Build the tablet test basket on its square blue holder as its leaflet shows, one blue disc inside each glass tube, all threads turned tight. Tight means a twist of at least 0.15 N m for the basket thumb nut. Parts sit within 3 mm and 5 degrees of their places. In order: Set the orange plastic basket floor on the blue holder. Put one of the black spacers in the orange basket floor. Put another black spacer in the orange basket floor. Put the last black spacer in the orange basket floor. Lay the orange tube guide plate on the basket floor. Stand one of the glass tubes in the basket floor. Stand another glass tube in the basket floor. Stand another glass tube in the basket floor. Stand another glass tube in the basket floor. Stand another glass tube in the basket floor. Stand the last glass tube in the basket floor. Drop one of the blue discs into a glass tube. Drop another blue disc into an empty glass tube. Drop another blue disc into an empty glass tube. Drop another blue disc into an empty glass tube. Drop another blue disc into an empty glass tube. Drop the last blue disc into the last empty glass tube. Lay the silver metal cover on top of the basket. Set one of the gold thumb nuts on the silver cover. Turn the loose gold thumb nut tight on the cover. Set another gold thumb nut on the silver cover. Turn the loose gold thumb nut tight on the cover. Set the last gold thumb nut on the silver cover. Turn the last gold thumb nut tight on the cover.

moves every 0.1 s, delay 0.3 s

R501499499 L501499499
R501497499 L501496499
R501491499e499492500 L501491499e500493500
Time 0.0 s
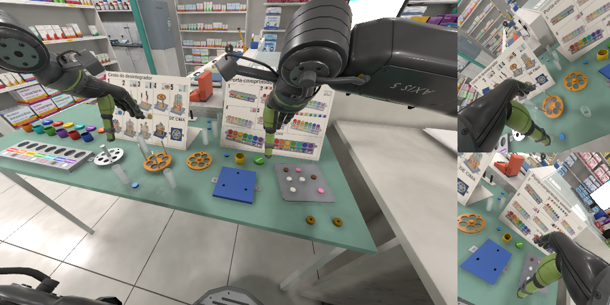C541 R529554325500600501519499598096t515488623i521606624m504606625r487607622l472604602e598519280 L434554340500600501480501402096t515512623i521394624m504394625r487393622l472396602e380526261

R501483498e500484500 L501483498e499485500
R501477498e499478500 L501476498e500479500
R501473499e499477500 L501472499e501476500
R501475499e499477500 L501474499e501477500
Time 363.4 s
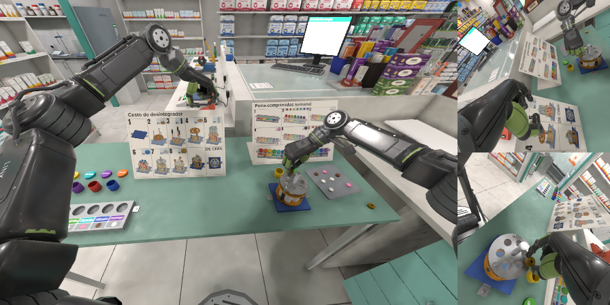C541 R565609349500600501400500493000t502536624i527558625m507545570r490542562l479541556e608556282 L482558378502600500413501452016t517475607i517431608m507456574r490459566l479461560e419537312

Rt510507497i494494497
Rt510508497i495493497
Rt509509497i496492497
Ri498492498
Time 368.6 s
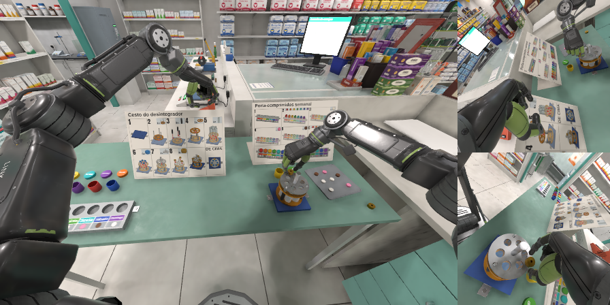C541 R565609349500600501400500493013t505528624i525566625m507545570r490542562l479541556e608556281 L482558378502600500413501452016t517475607i517431608m507456574r490459566l479461560e419537312

Rt508510499i494490498
Rt508506500i495494499
Rt509505499i496495498
Ri496495497
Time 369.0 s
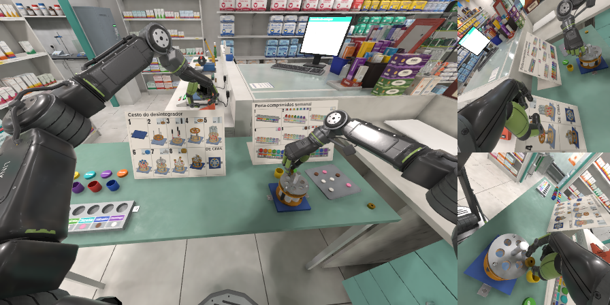C541 R565609349500600501400500493000t502536623i528557624m507545570r490542562l479541556e608556281 L482558378502600500413501452016t517475607i517431608m507456574r490459566l479461560e419537312

Rt510505498i495495497
R500500498t510506498i494495497
Rt510506497i494494497
Rt510508497i495493497
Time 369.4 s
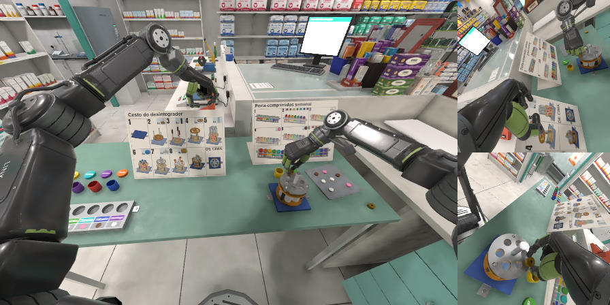C541 R565609349500600501400500493003t504534624i525559625m507545570r490542562l479541556e608556282 L482558378502600500413501452016t517475607i517431608m507456574r490459566l479461560e419537312

Rt509509497i496492497
Rt508509498i498492498
Rt503499500i498502500
Rt502496500i499505500
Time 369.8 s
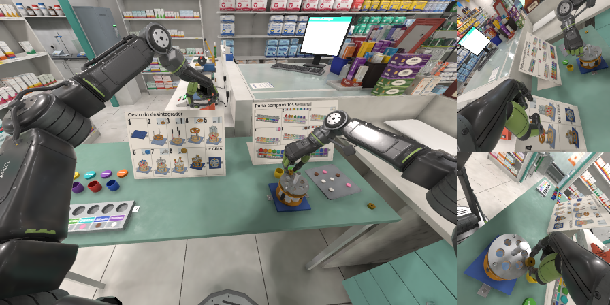C541 R565609349500600501400500493008t511531623i518562624m507545570r490542562l479541556e608556281 L482558378502600500413501452016t517475607i517431608m507456574r490459566l479461560e419537311

Rt501495500i500505500
Rt496497500i505503500
Rt489501500i510499500
Rt486506500i513495500
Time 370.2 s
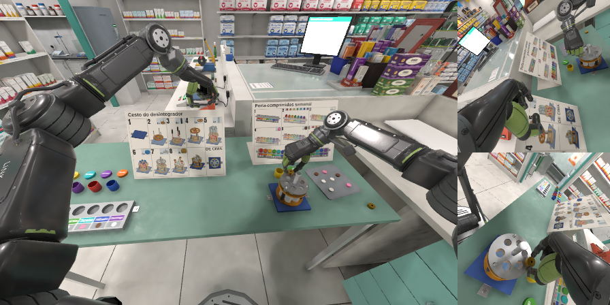C541 R565609349500600501400500493012t514528624i515566624m507545570r490542562l479541556e608556281 L482558378502600500413501452016t517475607i517431608m507456574r490459566l479461560e419537311

Rt488507500i511494500
Rt496508500i504493500
Rt504509499i498491499
Rt508511499i494489498
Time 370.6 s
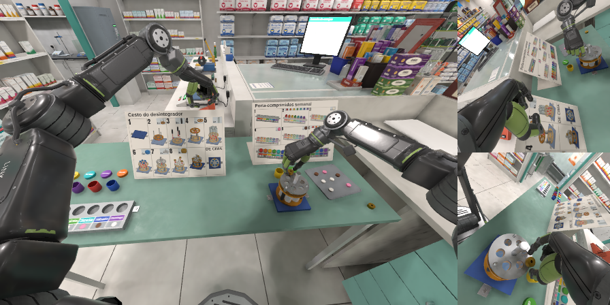C541 R565609349500600501400500493011t502529624i527565625m507545570r490542562l479541556e608556281 L482558378502600500413501452016t517475607i517431608m507456574r490459566l479461560e419537312

Rt509507499i495493498
hold
Rt509505499i496495498
Rt509506498i495495497
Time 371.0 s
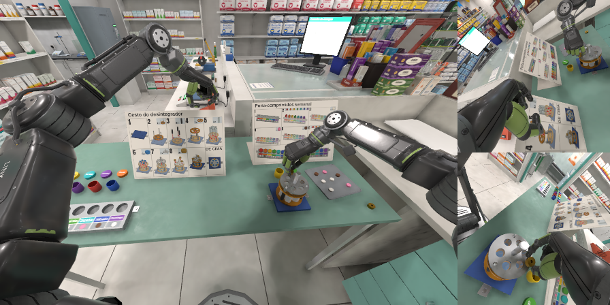C541 R565609349500600501400500493000t502536624i528557625m507545570r490542562l479541556e608556281 L482558378502600500413501452016t517475607i517431608m507456574r490459566l479461560e419537311

Rt510506498i494495497
Rt510507498i494494497
Rt510507497i495493497
Rt510509497i496493497
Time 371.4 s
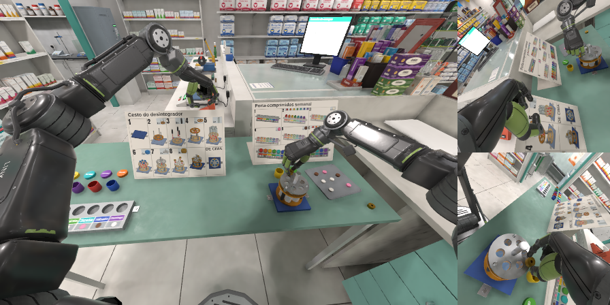C541 R565609349500600501400500493004t505533624i524560625m507545570r490542562l479541556e608556281 L482558378502600500413501452016t517475607i517431608m507456574r490459566l479461560e419537311

Ri497492498
Rt504500500i498501500
Rt502497500i499504500
Rt501495500i500505500
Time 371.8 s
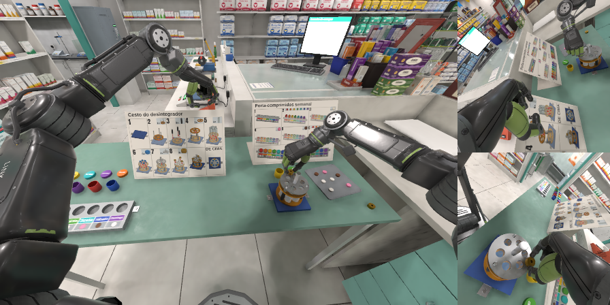C542 R565609349500600501400500493008t512531624i517563625m507545570r490542562l479541556e608556281 L482558378502600500413501452016t517475607i517431608m507456574r490459566l479461560e419537311

Rt498497500i503504500
R500499499t492499500i508501500
Rt487504500i512496500
Rt486507500i512493500
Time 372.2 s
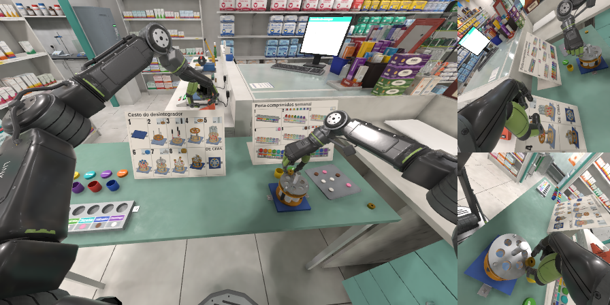C541 R565609349500600501400500493014t515527624i516567625m507545570r490542562l479541556e608556281 L482558378502600500413501452016t517475607i517431608m507456574r490459566l479461560e419537312

Rt492508500i507493500
Rt500509499i500492499
Rt507510499i495490498
Rt508510498i494490497
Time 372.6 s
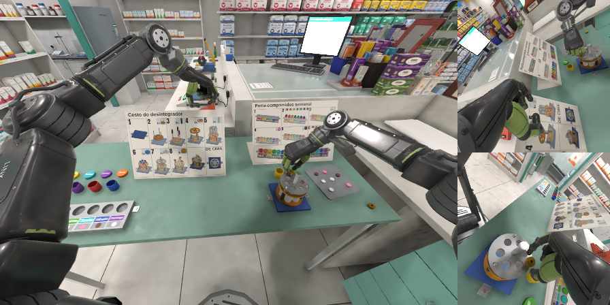C541 R565609349500600501400500493009t500530624i529563625m507545570r490542562l479541556e608556281 L482558378502600500413501452016t517475607i517431608m507456574r490459566l479461560e419537311

Rt509505499i496494498
Ri496495498
Rt510504499i496495498
Rt510505499i495495498
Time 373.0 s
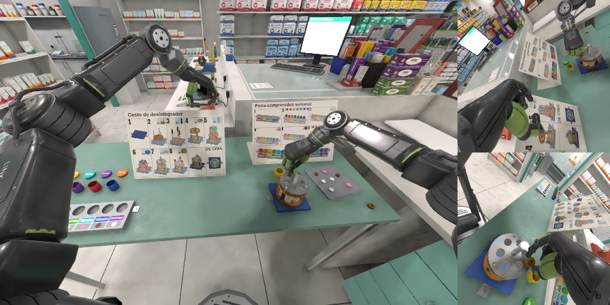C541 R565609349500600501400500493000t501537623i527558625m507545570r490542562l479541556e608556281 L482558378502600500413501452016t517475607i517431608m507456574r490459566l479461560e419537312

Rt510506498i494495497
Rt511507498i494494497
Rt510508497i494493497
Rt509509497
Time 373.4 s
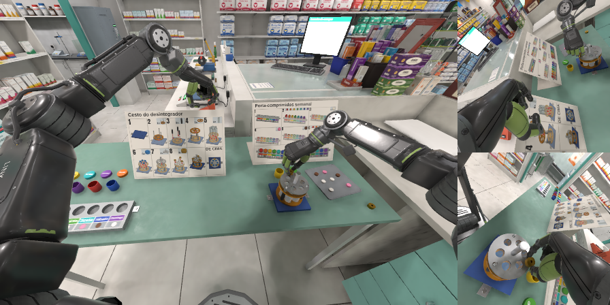C542 R565609349500600501400500493005t506533624i524560625m507545570r490542562l479541556e608556281 L482558378502600500413501452016t517475607i517431608m507456574r490459566l479461560e419537311

hold
Rt503498500i499503500
Rt501495500i499506500
Rt500496500i501505500
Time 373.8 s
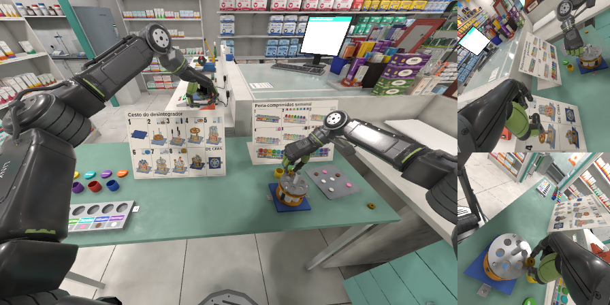C542 R565609349500600501400500493008t513530624i516563625m507545570r490542562l479541556e608556281 L482558378502600500413501452016t517475607i517431608m507456574r490459566l479461560e419537311

Rt494498500i505503500
Rt489502500i511498500
Rt486506500i513494500
Rt490508500i510493500
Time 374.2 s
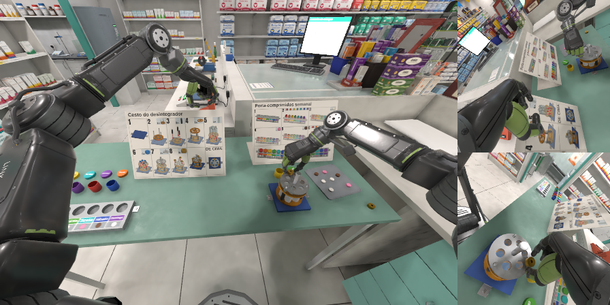C541 R565609349500600501400500493015t514526624i516568625m507545570r490542562l479541556e608556281 L482558378502600500413501452016t517475607i517431608m507456574r490459566l479461560e419537312

Rt497509499i503492499
Rt505510499i497491498
Rt508510499i494490498
Rt509506500i495494499
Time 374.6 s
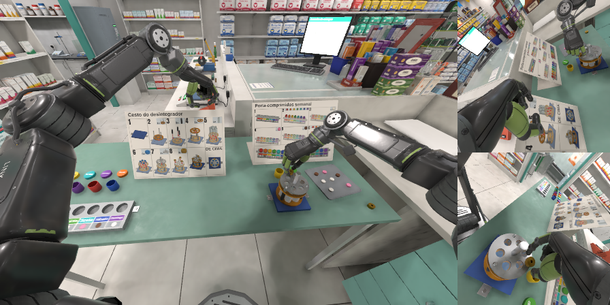C541 R565609349500600501400500493006t500532624i530562625m507545570r490542562l479541556e608556281 L482558378502600500413501452016t517475607i517431608m507456574r490459566l479461560e419537312

hold
Rt509505499i496495498
Rt510505498i495495497
Rt510506498i494495497
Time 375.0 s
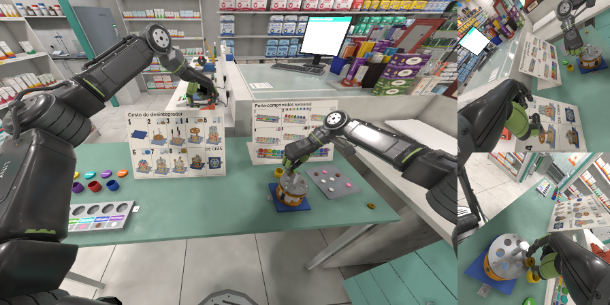C541 R565609349500600501400500493001t502536624i527558625m507545570r490542562l479541556e608556281 L482558378502600500413501452016t517475607i517431608m507456574r490459566l479461560e419537312

Rt510506497i494494497
Rt510508497i495493497
Rt510509497i496493497
hold
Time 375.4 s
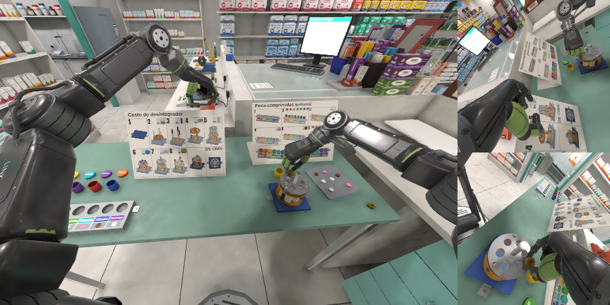C541 R565609349500600501400500493006t507532624i522561625m507545570r490542562l479541556e608556281 L482558378502600500413501452016t517475607i517431608m507456574r490459566l479461560e419537311

Rt503499500i497502500
Rt502496500i499505501
Rt501495499i499505500
Rt497497500i503503500
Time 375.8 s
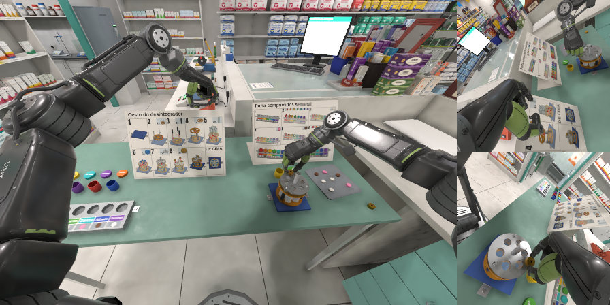C542 R565609349500600501400500493008t514531624i516563624m507545570r490542562l479541556e608556281 L482558378502600500413501452016t517475607i517431608m507456574r490459566l479461560e419537311

Rt491500500i509500500
Rt486505500i513496500
Rt487507500i512493500
Rt494508500i506492500
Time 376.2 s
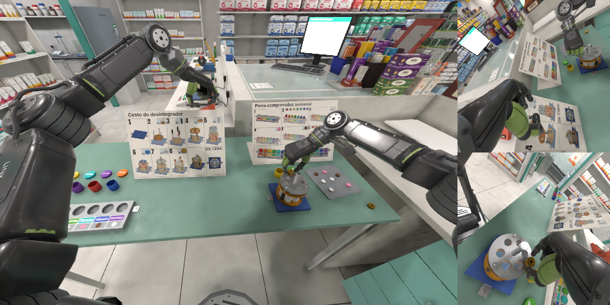C541 R565609349500600501400500493016t513526623i517568625m507545570r490542562l479541556e608556281 L482558378502600500413501452016t517475607i517431608m507456574r490459566l479461560e419537312

Rt502509500i499491499
Rt508511499i495490498
Rt509507500i494492498
Ri496495498
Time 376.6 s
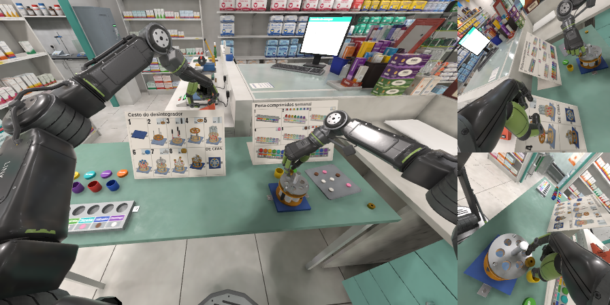C541 R565609349500600501400500493004t499533624i530560625m507545570r490542562l479541556e608556281 L482558378502600500413501452016t517475607i517431608m507456574r490459566l479461560e419537312

Rt509505499i496495498
Rt509505498i495495497
Rt510505498
Rt511506498i494494497
